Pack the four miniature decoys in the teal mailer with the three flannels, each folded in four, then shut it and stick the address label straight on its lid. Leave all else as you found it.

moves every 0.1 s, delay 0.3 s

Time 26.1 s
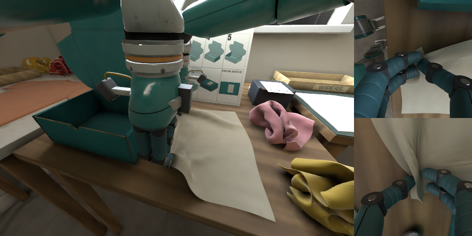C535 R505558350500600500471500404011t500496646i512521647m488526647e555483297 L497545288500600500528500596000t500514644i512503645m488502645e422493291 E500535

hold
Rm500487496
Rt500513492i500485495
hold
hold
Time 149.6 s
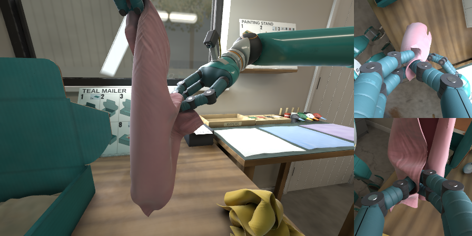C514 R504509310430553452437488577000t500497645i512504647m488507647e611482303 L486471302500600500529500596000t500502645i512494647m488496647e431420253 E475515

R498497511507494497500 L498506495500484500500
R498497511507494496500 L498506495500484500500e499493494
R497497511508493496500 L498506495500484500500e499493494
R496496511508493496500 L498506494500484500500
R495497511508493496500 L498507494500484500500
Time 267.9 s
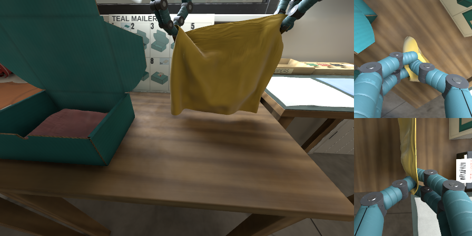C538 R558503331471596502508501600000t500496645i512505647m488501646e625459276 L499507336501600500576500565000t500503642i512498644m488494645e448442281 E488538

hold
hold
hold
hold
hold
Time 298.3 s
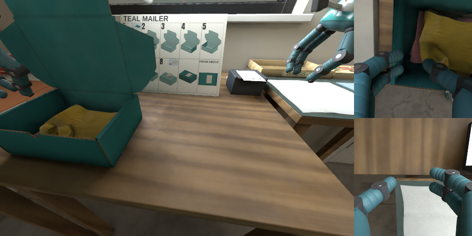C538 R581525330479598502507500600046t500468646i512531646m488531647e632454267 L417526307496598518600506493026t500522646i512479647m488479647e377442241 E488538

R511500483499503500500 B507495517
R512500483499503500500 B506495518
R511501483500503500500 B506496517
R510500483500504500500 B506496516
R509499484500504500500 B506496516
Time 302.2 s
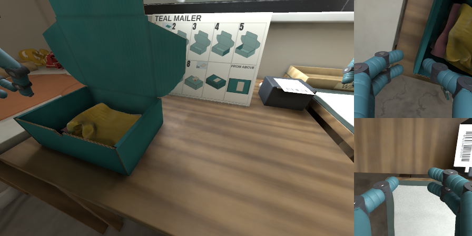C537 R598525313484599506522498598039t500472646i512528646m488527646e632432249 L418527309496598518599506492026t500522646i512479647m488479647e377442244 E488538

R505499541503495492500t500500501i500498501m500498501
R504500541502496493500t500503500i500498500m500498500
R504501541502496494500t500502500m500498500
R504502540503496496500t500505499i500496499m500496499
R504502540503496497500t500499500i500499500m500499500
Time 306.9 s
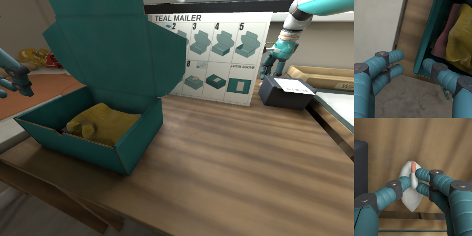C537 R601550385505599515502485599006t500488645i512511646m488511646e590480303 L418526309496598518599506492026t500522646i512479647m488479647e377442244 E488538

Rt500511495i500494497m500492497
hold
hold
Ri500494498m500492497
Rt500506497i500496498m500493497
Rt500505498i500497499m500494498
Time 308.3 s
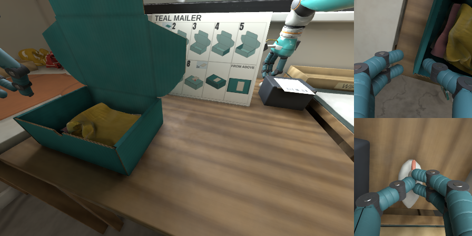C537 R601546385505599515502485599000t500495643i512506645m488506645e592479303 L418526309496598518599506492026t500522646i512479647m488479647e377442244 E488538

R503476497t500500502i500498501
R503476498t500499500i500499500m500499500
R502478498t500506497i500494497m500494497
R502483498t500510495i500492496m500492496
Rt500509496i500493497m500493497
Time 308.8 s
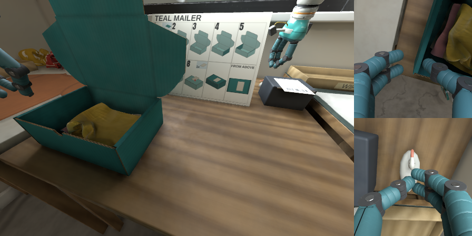C537 R602534384505599515502485599000t500494645i512505647m488506647e598474301 L418526309496598518599506492026t500522646i512479647m488479647e377442244 E488538

Rt500501500i500499500m500499500
hold
hold
R501500500
R503500498 B500500502
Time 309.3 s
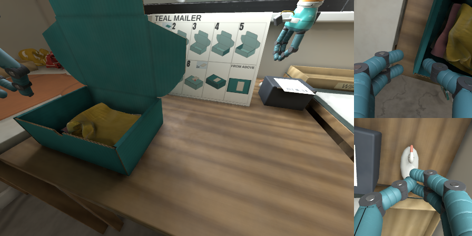C537 R603528383505599515502485599000t500495644i512504646m488504646e600471300 L418527309496598518599506492026t500522646i512479647m488479647e377442244 E488538

R506500496500501500500 B500500505
R510500495500502500500 B500500508
R514500493500502500500 B500500510
R517500491500503500500 B500500512
R519500489500503500500 B500500515
R522500487500504500500 B499500518
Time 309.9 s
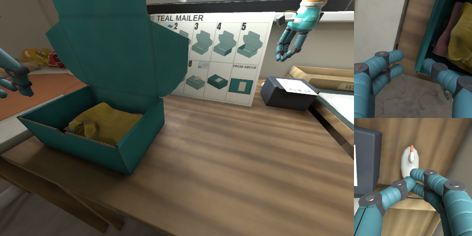C538 R607524384505599515503485599000t500495644i512504646m488504646e604467301 L419522311496598518600506492026t500522646i512479647m488479647e378438246 E488538

R524500485500504500500 B499501519
R525500484500504500500 B500501520
R526500483500504500500 B500500522
R527501482500505500500 B500500523
R528500481500505500500 B499500523
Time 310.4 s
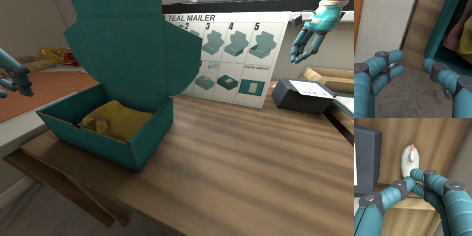C538 R617526375506599514509485598000t500495644i512504646m488504646e612469292 L419524308496598518600506492026t500522646i512479647m488479647e378440242 E488538

R527500480500505500500 B499500523
R526500480500504501500 B500501523
R526500480500504501500 B500501523
R524500481499504500500 B500500522
R522500482499505500500 B500500520
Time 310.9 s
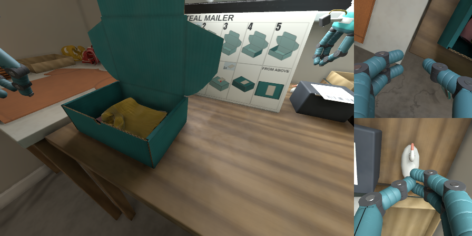C538 R632526367508599514515485598000t500495644i512504646m488504646e625468284 L421525305496598518600506494026t500522646i512479647m488479647e381440239 E488538

R520501483500504500500 B500500518
R517501484500503500500 B499500516
R515500486500503500500 B499500514
R513500489500503500500 B500501512
R510500492 B500500509
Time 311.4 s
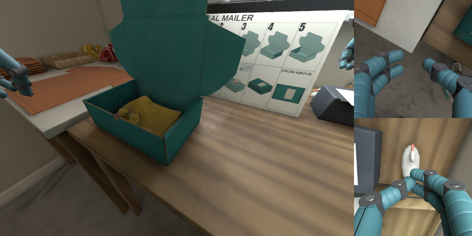C538 R643527356508599513525485596000t500495644i512504646m488504646e629465274 L418525308496598518600506492026t500522646i512479647m488479647e377440243 E488538

R506500495500501500500 B500500507
R503500496
hold
hold
hold
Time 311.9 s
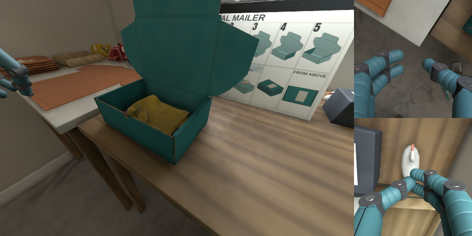C538 R649528349509599513529485594000t500495644i512504646m488504646e631464268 L417527308496598518600506492026t500522646i512479647m488479647e376442243 E488538

R501502500
R501504500500501501500t500494501i500506501m500506501
R501507501499502501500t500483502i500518502m500518502
R501509501499502501500t500472502i500531501m500531501
R502510501499502501500t500470500i500525500m500525500
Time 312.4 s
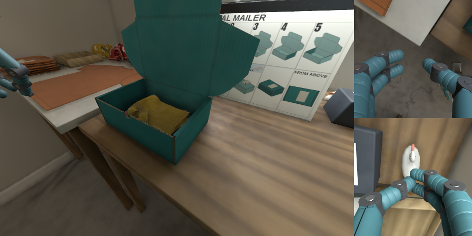C538 R649529348509599513530485594000t500495644i512504646m488504646e631464268 L417527308496598518599506492026t500522646i512479647m488479647e376442243 E488538

R503509501499502501500i500521499m500521499
R502509501499502501500
R501509501499502501500
R501509501499502501500
R502509501499502501500
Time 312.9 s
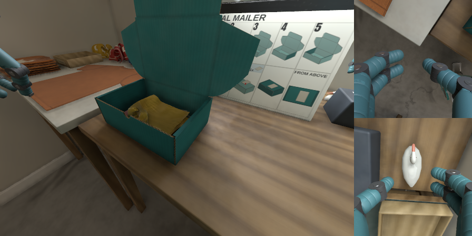C538 R650533349507599511534488593056t500462646i512535647m488535647e629467270 L417527308496598518599506491026t500522646i512479647m488479647e376442243 E488538

R502509501499502501500
R502509502499502500500
R502510502499502500500
R502509501499502501500
R501509501499502501500
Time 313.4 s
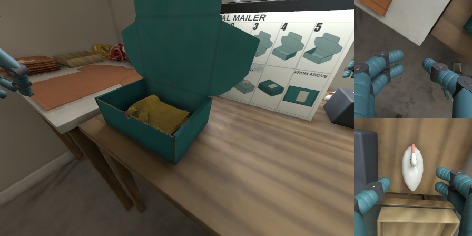C538 R651538349505600508537490592062t500460645i512539647m488539647e628471273 L417527308496598518599506491026t500522646i512479647m488479647e376442243 E488538

R502509501499502501500
R502509501499502501500
R502507501499502501500
R501505501
R501504500
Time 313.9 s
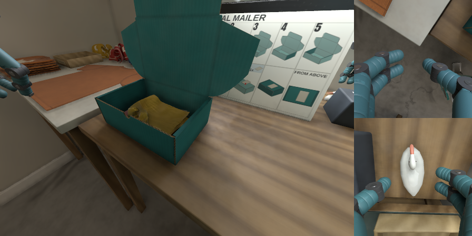C538 R652543350504600506541493591062t500460645i512539647m488539647e625475276 L417527308496598518599506492026t500522646i512479647m488479647e376442243 E488538

R501502500500501500500
hold
hold
hold
R501504500
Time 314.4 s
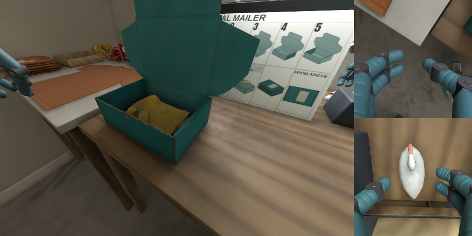C538 R653545350503600505543494590062t500460645i512539647m488539647e623476278 L417527308496598518599506492026t500522646i512479647m488479647e376442243 E488538

R502509500
R502514500
R502516500
R501516500
R501514500
R501511500
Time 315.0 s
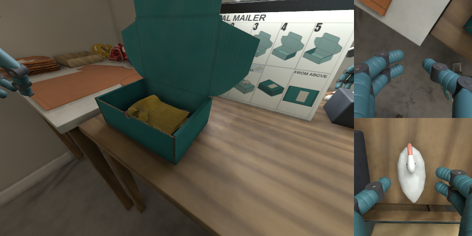C538 R653550350503600505543494590062t500460645i512539647m488539647e621478279 L417527308496598518599506492026t500522646i512479647m488479647e376442243 E488538

R500508500
hold
hold
hold
Rt500508500i500492500m500492500
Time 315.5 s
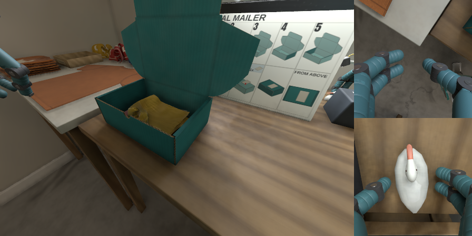C538 R654556350503600505543494590062t500460645i512539647m488539647e618482281 L417527308496598518599506492026t500522646i512479647m488479647e376442243 E488538

Rt500512500i500488500m500488500
Rt500512500i500488500m500488500
Rt500504499i500497499m500496499
Rt500509498i500493498m500493498
Rt500515496i500489497m500489497
Rt500516495i500488497m500488497
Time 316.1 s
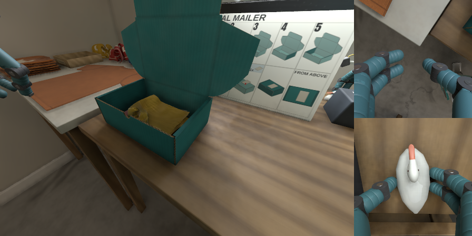C538 R654556350503600505543494590043t500470646i512529647m488530647e619482281 L417527308496598518599506492026t500522646i512479647m488479647e376442243 E488538

Rt500516495i500487497m500487497
Rt500516495
Rt500514497i500488498m500489498
Rt500509498i500492499m500493499
R500498500t500504500i500496500m500496500
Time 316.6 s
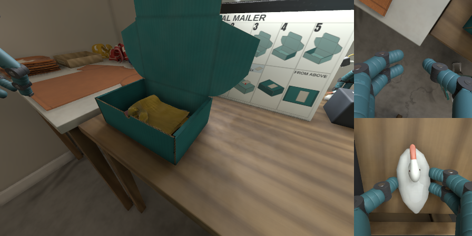C538 R654556350503600505543494590039t500472645i512528646m488528646e619482281 L417527308496598518599506492026t500522646i512479647m488479647e376442243 E488538

R500491500
R500483499
R501475498t500505499i500496499m500496499
R500471497t500498500i500501500m500501500
R499469496t500497501
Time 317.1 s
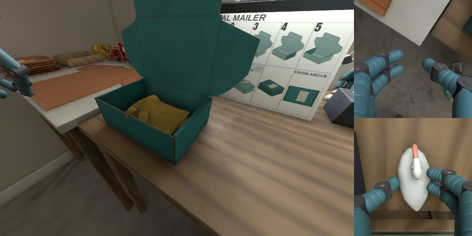C538 R653553350503600505543494590034t500474645i512525646m488526646e619481281 L417527308496598518599506491026t500522646i512479647m488479647e376442243 E488538

R499476495m500502501
hold
R500498500
hold
hold
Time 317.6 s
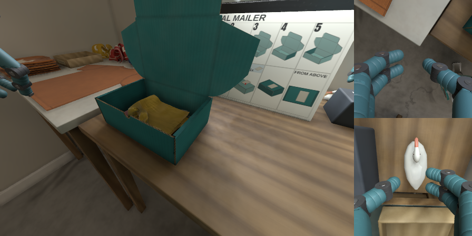C538 R653539348504600506543493590036t500473646i512525646m488526646e625474275 L417527308496598518599506492026t500522646i512479647m488479647e376442243 E488538

R500503501t500498500i500502501m500502500
R499506502500501500500t500490500i500510501m500510500
R499509504t500487500i500513500m500513500
R500510504499501501500
R499512504499501501500
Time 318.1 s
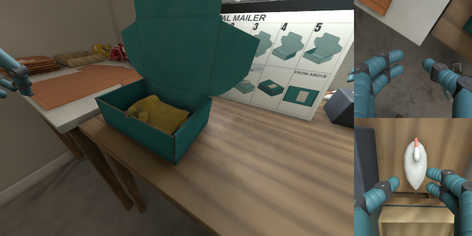C538 R653540348503600505543494590038t500472646i512526647m488527647e625474276 L417527308496598518599506492026t500522646i512479647m488479647e376442243 E488538

R499512504499501500500
R499512504499501500500
R499512503
R499512502500501500500
R500512502
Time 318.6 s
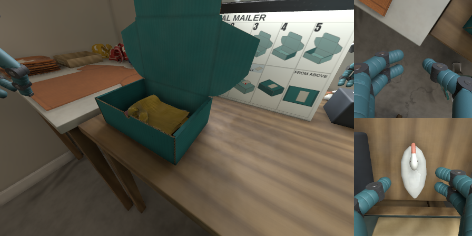C538 R653546350502600504545496589062t500460646i512539646m488538647e621477280 L417527308496598518599506492026t500522646i512479647m488479647e376442243 E488538

R501513502
R500513502
R500511501
R500510500
R501508500
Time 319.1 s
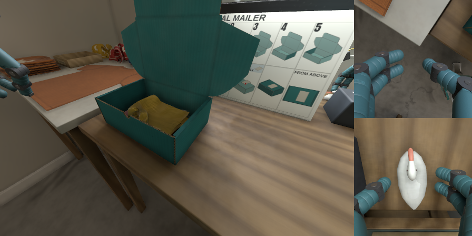C538 R653553351502600503546496589062t500460646i512539646m488539647e615481285 L417527308496598518599506492026t500522646i512479647m488479647e376442243 E488538

R500505500
hold
R500501500
hold
hold
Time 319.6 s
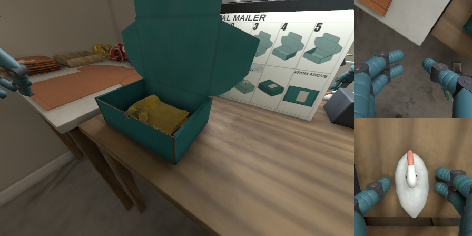C538 R653557351502600503546496589062t500460646i512539646m488539647e611483289 L417527308496598518599506492026t500522646i512479647m488479647e376442243 E488538

Rt500504500i500496500m500496500
Rt500505500i500495500m500495500
R500501501m500495500
Rt500505500i500495500m500495500
Rt500505500i500495500m500495500
Rt500505500i500495500m500495500
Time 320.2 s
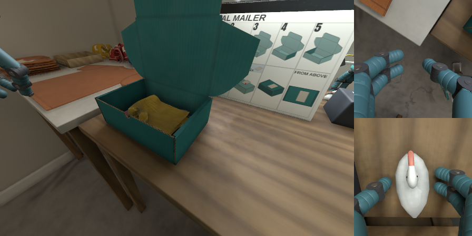C538 R653557351502600503546496589058t500462646i512536646m488536647e610483289 L417527308496598518599506492026t500522646i512479647m488479647e376442243 E488538

Rt500505500i500495500m500495500
Rt500505500i500495500m500495500
Rt500506500i500495500m500495500
Rt500501500i500495500m500500499
Ri500499500
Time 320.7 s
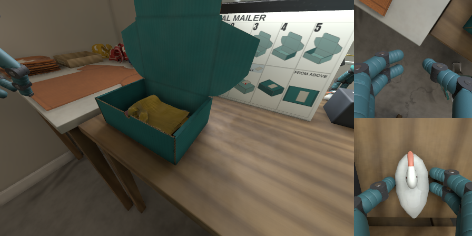C538 R653557351502600503546496589046t500467646i512530646m488530647e610482290 L417527308496598518599506492026t500522646i512479647m488479647e376442243 E488538

Rt500509498i500495499m500493498
Rt500518495i500489497m500486497
Rt500525492i500484495m500481495
Rt500523493i500484495
Ri500484495
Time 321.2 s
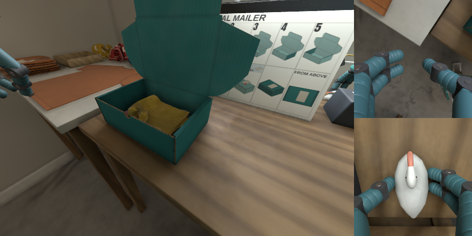C538 R653557351502600503546496589044t500467646i512527647m488529646e610482290 L417527308496598518599506492026t500522646i512479647m488479647e376442243 E488538

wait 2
R501500500
R501499500
R500498500
R500496500
R500496500
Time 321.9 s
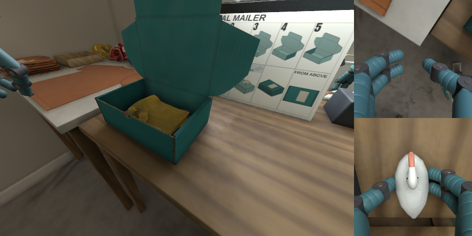C538 R653557351502600503546496589040t500470645i512526646m488528646e610482290 L417527308496598518599506492026t500522646i512479647m488479647e376442243 E488538

R499495500
R500494500
R501493499
R499493500
R500492500
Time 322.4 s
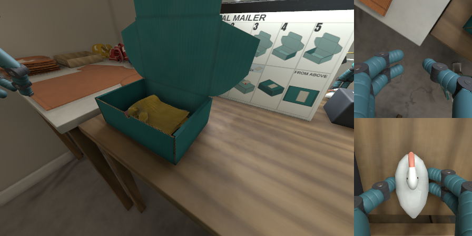C538 R653555351502600503546496589040t500470645i512526646m488528646e613482287 L417527308496598518599506492026t500522646i512479647m488479647e376442243 E488538

R500491500
R500491500
hold
hold
hold
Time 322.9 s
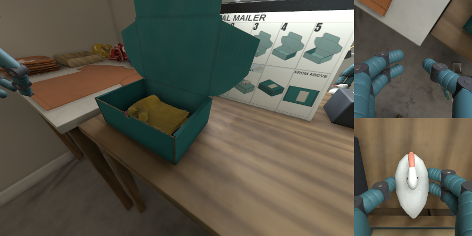C538 R653550352502600503546496589040t500470645i512526646m488528646e616480285 L417527308496598518599506492026t500522646i512479647m488479647e376442243 E488538

R499492499
R500484498
R501476497
R499472496
R497470492499499500500
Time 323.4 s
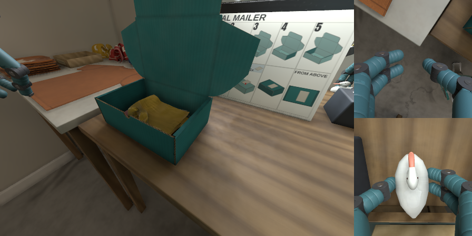C538 R653547351502600504546496589040t500470645i512526646m488528646e617479284 L417527308496598518599506491026t500522646i512479647m488479647e376442243 E488538

R495472488499498500500
R492478482500496501500e522479472
R488483477500495501500
R485487473500495501500
R483489474500494501500
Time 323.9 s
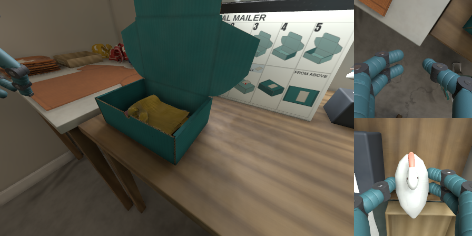C538 R651533347503600503544496589040t500470645i512526646m488528646e625472276 L417527308496598518599506492026t500522646i512479647m488479647e376442243 E488538

R481493475500493500500
R479495476499492500500
R477497477499491501500
R477499479500491501500
R478500481500492501500
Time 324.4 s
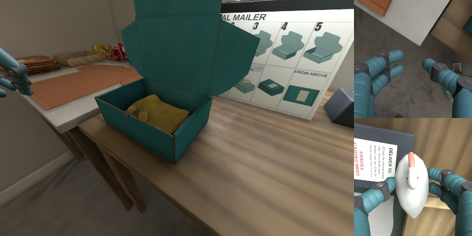C538 R642527334503600504534495594040t500470645i512526646m488528646e634457260 L417526309496598518599506492026t500522646i512479647m488479647e376442243 E488538

R480500483500493501500
R485501487500494500500
R491500491499496500500
R496500495
R499500498i500483494
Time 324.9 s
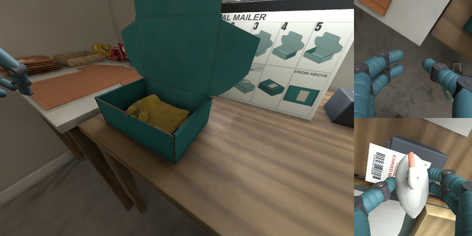C538 R631526324501600504519496598040t500470645i512526646m488528646e633439253 L417526309496598518599506492026t500522646i512479647m488479647e376442243 E488538

hold
hold
R499500501 L499500499
R498500503 L499500498 B500500498
R498500504500499500500 L498500497500499500500 B500501496
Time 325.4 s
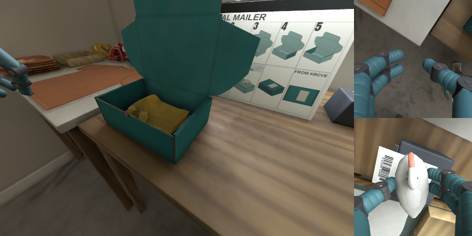C538 R629526322501600503517497599040t500470645i512526646m488528646e632436253 L417526308496598518599506491026t500522646i512479647m488479647e376442243 E488538

R497500505501498500500 L497500496500498500500 B501501493
R494499507501498500500 L495500494500498500500 B501502492
R492499509500498500500 L494501493500498500500 B501502490
R491500510500497500500 L493501491500498500500 B502502488
R490500511500497500500 L493500490500497500500 B502502485
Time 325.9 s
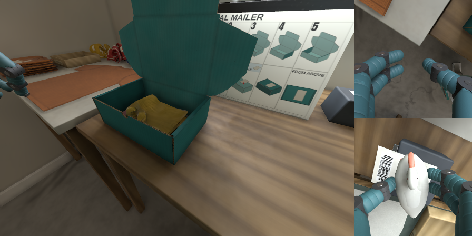C538 R628526324501600504515496599040t500470645i512526646m488528646e632438253 L417526307496598518600506493026t500522646i512479647m488479647e375442242 E488538

R489500512500497500500 L492499489500496500500 B502503484
R488500513500496500500 L491500487500496500500 B502503482
R487500514500496500500 L490500486500497500500 B502503481
R486500515500496500500 L491500486500497500500 B502503480
R485500516500496500500 L491500485500496500500 B502504479
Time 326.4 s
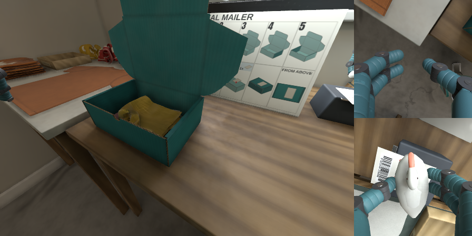C538 R623526329501600504511496599040t500470645i512526646m488528646e634448255 L413526302495598518600506498026t500522646i512479647m488479647e372442236 E488538

R483500516500495500500 L490500483499495500500 B503504477
R482500515500495499500 L489500482499495500500 B503504477
R482500516500495499500 L490500482500495500500 B503504476
R482500516500495500500 L491500482500495500500 B503504476
R482499516501495500500 L491500482500495500500 B503504476
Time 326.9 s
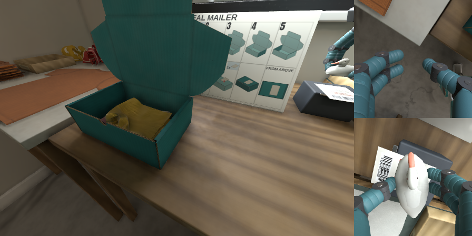C538 R616525339500600504503496600040t500470645i512526646m488528646e635459265 L409525296493598517600506505026t500522646i512479647m488479647e371440230 E488538

R481500515501496500500 L491501482500495500500 B503504476
R481500514500496500500 L491500481500496500500 B502504476
R481500514500495500500 L492500481500496500500 B502504477
R481500514500495500500 L493500481500495500500 B503504477
R482500513500496500500 L493500483500495500500 B503504478
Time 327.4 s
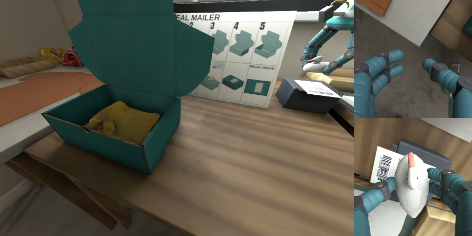C538 R606525347500600504494496600040t500470645i512526646m488528646e629468274 L404525286492598517599506515026t500522646i512479647m488479647e368440219 E488538

R483500512500496500500 L493500484500496500500 B503504479
R484500510500496500500 L494500484499497500500 B502504480
R484499510501496500500 L495500485499496500500 B502503481
R485500509500497500500 L496500486500496500500 B502503483
R487500508500497500500 L496500487500497500500 B502502485
